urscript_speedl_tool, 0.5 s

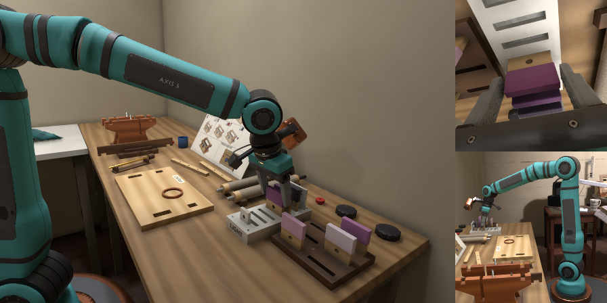R 127 307 603, 24 96 15, -54 0 84, 70. Camera 386, 1 31 95, 100 -2 0

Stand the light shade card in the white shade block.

speedl(in_tool([-0.001, -0.004, -0.088, 0.00, 0.00, 0.00]), a=5)
rq_move(93)
